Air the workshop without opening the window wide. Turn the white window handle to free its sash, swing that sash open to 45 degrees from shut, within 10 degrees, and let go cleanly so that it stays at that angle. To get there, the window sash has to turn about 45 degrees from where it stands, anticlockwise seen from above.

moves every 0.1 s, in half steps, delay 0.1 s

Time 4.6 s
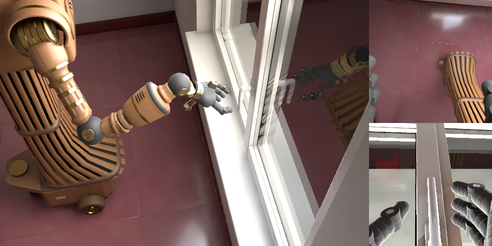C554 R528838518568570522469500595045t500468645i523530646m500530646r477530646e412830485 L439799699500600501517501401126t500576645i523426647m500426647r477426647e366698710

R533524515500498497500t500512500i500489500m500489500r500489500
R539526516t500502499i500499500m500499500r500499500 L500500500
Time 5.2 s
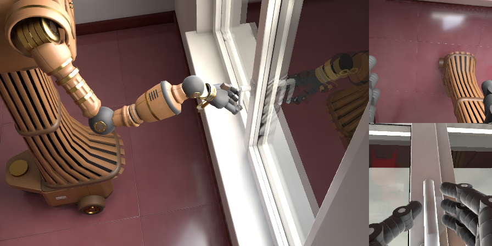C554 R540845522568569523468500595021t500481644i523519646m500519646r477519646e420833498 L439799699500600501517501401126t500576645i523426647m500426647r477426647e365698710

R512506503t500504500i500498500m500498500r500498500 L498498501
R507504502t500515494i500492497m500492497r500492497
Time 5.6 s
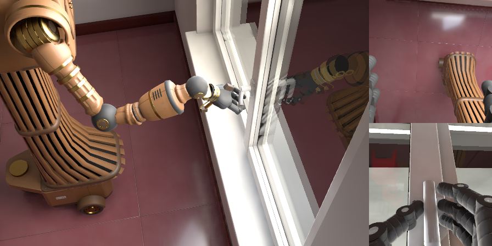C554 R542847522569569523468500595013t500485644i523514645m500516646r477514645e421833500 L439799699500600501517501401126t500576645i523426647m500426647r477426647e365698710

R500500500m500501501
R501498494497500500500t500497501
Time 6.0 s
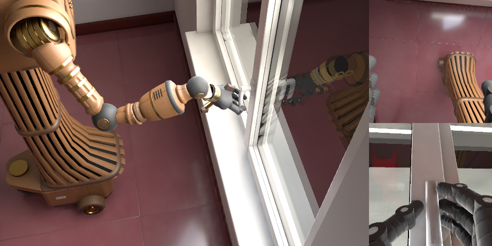C554 R542847521569569521468503595020t500482645i523517647m500519647r477516647e421833500 L439799699500600500517500401126t500576645i523426647m500426647r477426647e366698710

R505494466475500493500m500497499
R507492455467500492500m500492498 L499498498
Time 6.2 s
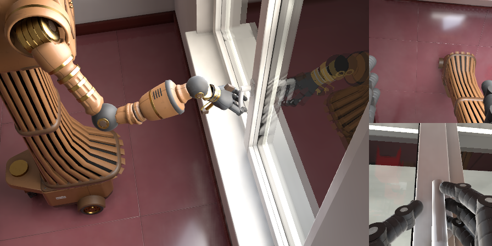C554 R543846519570569516468511594029t500481645i523526649m500529649r477516647e421833500 L439799699500600500517500401126t500576645i523426647m500426647r477426647e366698710

R509490448462500493500i500489497m500485496
R510488443458502494500i500481496m500476495
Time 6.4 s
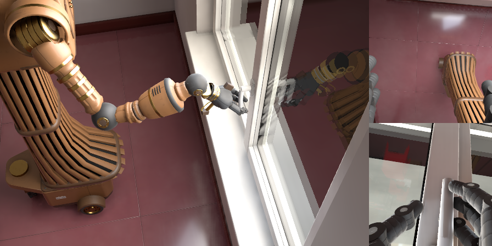C554 R543844517572569508468523592040t500481645i523536650m500539650r477519647e422833501 L439799700500600500517500401126t500576645i523426647m500426647r477426647e366698710

R512486439457502492500i500473494m500468493
R512482439457502489500i500468492m500464491r500496499
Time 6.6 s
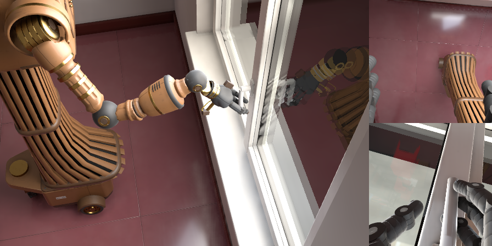C554 R544843514573568498468536588041t500481645i523537650m500540650r477520648e422834502 L439799700500600500517500401126t500576645i523426647m500426647r477426647e365698710

R508476444457502489500i500465490m500460489
R508472450456502490500i500463489m500457487r500494498
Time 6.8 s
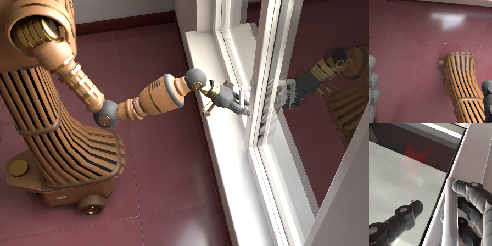C554 R544842510575566489469549582037t500481645i523533649m500536650r477519648e422835504 L439799700500600500517500401126t500576645i523426647m500426647r477426647e366698710

R507468455454502489500i500463488m500456485
R507464460456502488500i500464487m500456484
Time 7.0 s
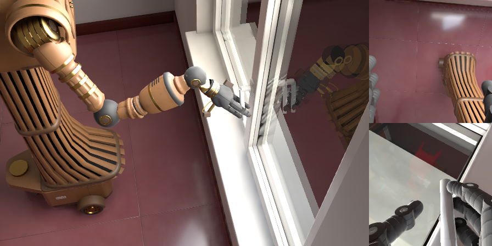C554 R544840507576562479470561574031t500481645i523526648m500530649r477516646e421836506 L439799699500600500517500401126t500576645i523426647m500426647r477426647e366698710

R507460465456500488500i500466486m500457482
R507456465455500486500i500468486m500459481r500500501 L497496492
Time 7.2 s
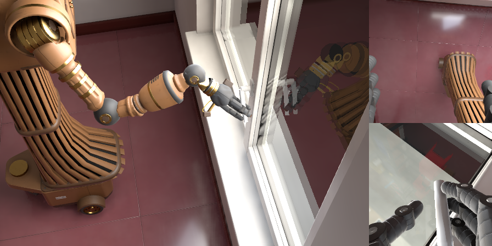C554 R545838505577557471472571564024t500481645i523519647m500523648r477515646e421837509 L439799699500600500517500401126t500576645i523426647m500426647r477426647e366698710

R506452471457500485500m500461481r500502501
R505448476458500487500i500474488m500464481
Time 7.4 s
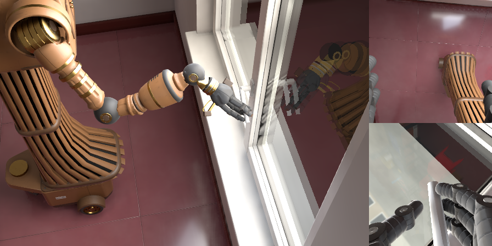C554 R545835504579550464474581553018t500481645i523513645m500517647r477515647e420839512 L440799699500600500517500401126t500576645i523426647m500426647r477426647e365698710

R503446480456500488500i500477489m500466481
R501442482455500486500i500479490m500468481
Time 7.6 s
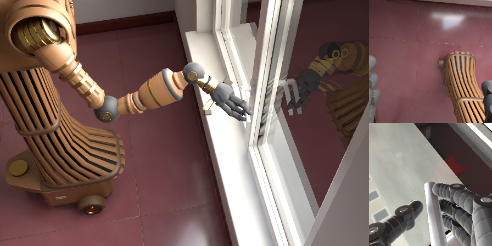C554 R546833503580542457475588541016t500481645i523511644m500515646r477516647e420840515 L440799699500600500517500401126t500576645i523426647m500426647r477426647e365698710

R501440484457498485500i500480491
R499440488459498485500i500482492m500470482
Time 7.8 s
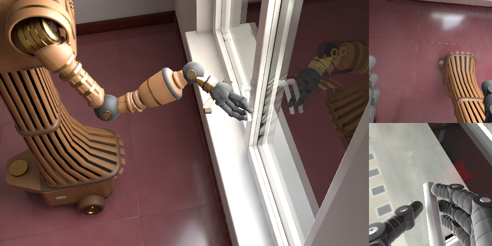C554 R546830502581533452478594527015t500481645i523510644m500514646r477516647e419841517 L440799699500600500517500401126t500576645i523426647m500426647r477426647e365698710

R500440493461498484500i500483493
R499440496464498485500i500484494m500471483
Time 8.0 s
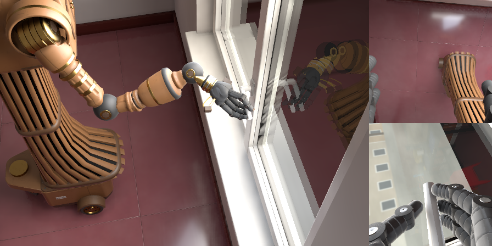C554 R546827501582524448481597515015t500481645i523510644m500514646r477516647e418842519 L440799699500600501517501401126t500576645i523426647m500426647r477426647e365698710

R499444498469498488500i500485494
R497450500477498489500i500486495
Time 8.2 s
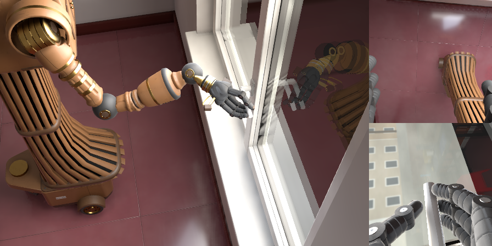C554 R546825501582517446483598505015t500481645i523511645m500514646r477516647e417842520 L440799698500600501517501401126t500576645i523426647m500426647r477426647e365698710

Ri500487495m500472484
Ri500487495
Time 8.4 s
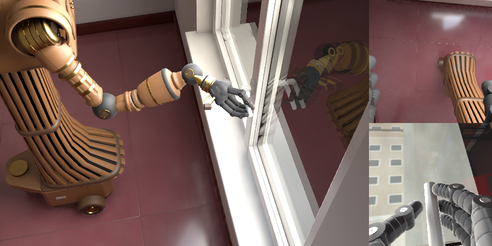C554 R546825501583515446484599502016t500481645i523512645m500515646r477516647e416843520 L440799698500600501517501401126t500576645i523426647m500426647r477426647e365698710

Ri500488495
Ri500488496
R499466498t500501500i500497500m500491497r500499500
R502480499492498493500t500508497m500494498r500496498
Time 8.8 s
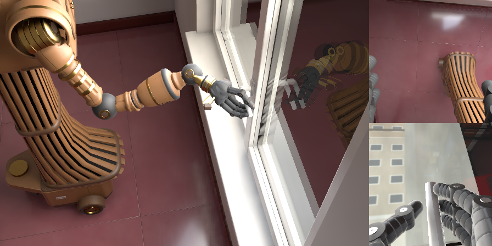C554 R546825501583514446484599502017t500481645i523513646m500516646r477516647e416843520 L440799698500600501517501401126t500576645i523426647m500426647r477426647e365698710

R503492500t500517493i500493497m500491497r500491497
R503504500495498496500t500524488i500486495m500484495r500487495
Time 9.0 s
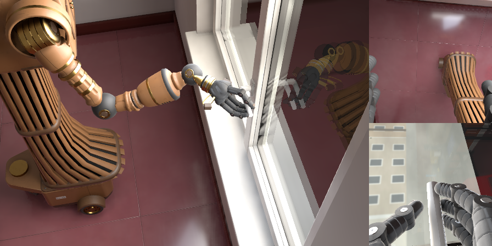C554 R546824502583512446486599499016t500485644i523515647m500518647r477514646e416843521 L439799699500600500517501401126t500576645i523426647m500426647r477426647e366698710

R498506497t500520489i500486494m500483494r500489496
R488506494499496498500t500519490i500485494m500483494r500492497
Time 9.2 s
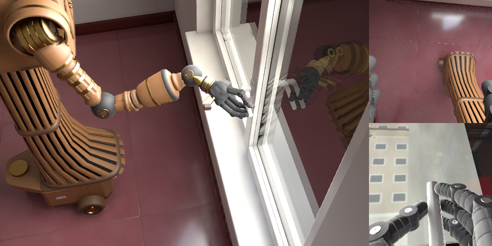C554 R546825502583510446487599498010t500489642i523514646m500517647r477507643e416843520 L439799699500600500517500401126t500576645i523426647m500426647r477426647e366698710

R473506490500492497500
R458504487501490494500i500486495m500485495r500499500
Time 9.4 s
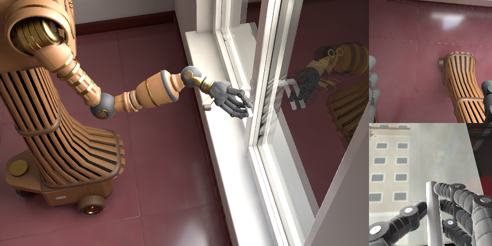C554 R545825501585509448488599498010t500489643i523513646m500516647r477503642e413844518 L439799699500600500517500401126t500576645i523426647m500426647r477426647e365698710

R441504481501486492500t500519490i500487495 L496496498
R434504474503482488500t500518490m500486495 L499496498
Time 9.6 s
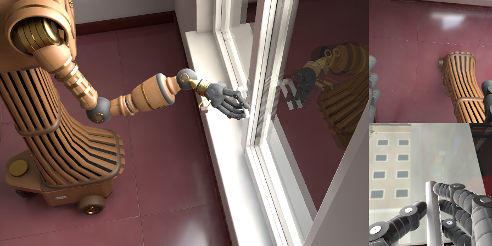C554 R540825500587507451490600498010t500488643i523513646m500516647r477503642e406845511 L439799699500600500517500401126t500576645i523426647m500426647r477426647e365698710

R427504469504480485500t500518491i500488496m500487495r500501500
R422502465505478479500t500517491i500489496
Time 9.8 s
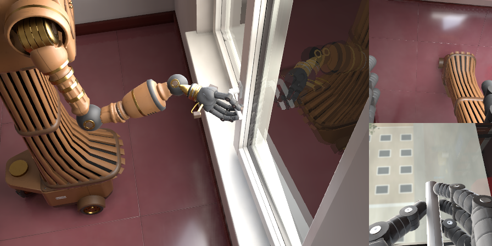C554 R532825498590504457496600499010t500488643i523513646m500516647r477503642e397845500 L439799699500600500517500401126t500576645i523426647m500426647r477426647e366697710

R423502463506476478500t500516492m500488496
R428502464507476480500i500490496
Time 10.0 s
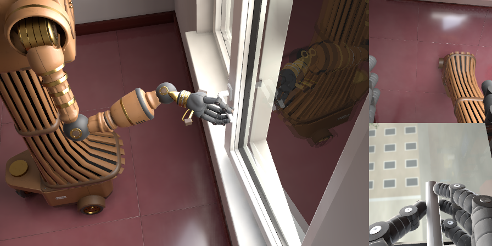C554 R524825494594497465503600501010t500488643i523513646m500516647r477504642e386840486 L439799699500600500517500401126t500576645i523426647m500426647r477426647e366698710

R435500466507478480500
R442500466507480480500i500490497m500489496
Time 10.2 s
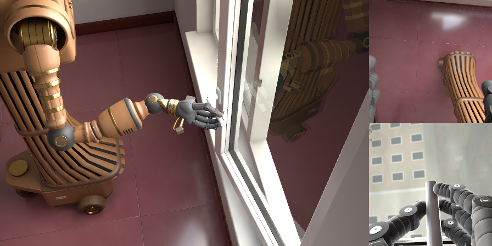C554 R516825491596491473510599505010t500488643i523513646m500516647r477504642e378831474 L439799699500600500517500401126t500576645i523426647m500426647r477426647e366698710

R446500468507480480500
R447498465507480480500
